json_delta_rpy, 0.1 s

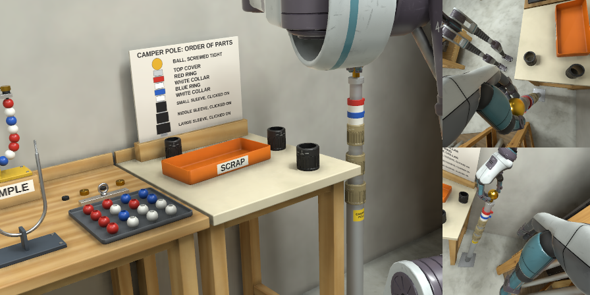R 540 -364 1166, 0 0 -100, 100 0 0, 119, tips 21 -14 152, 30 130 154, 6 130 155. L 795 -175 1108, 44 -25 -86, 77 -40 50, 42, tips 22 -27 153, 30 -89 154, 6 -91 154. Camera -815 522 1367, 95 -15 -29, -18 -98 -7

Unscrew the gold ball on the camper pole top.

{"left": {"position": {"x": -1.2, "y": -0.3, "z": -1.0}, "rotation": {"roll": 0.4, "pitch": 0.4, "yaw": 6.5}, "grip": 0.23}}
